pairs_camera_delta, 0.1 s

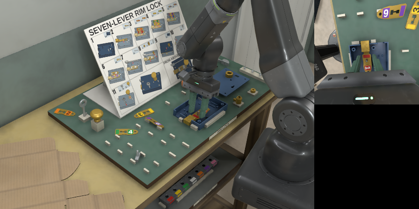R 129 22 1336, -10 89 45, -73 -37 58, 34. Base. Camera 1694, 2 -79 -61

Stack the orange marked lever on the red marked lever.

position x=-1 y=-17 z=-13 rotation rx=+0.0 ry=+0.2 rz=+0.1 | base forward=+0 left=+0 turn_left=+0.0
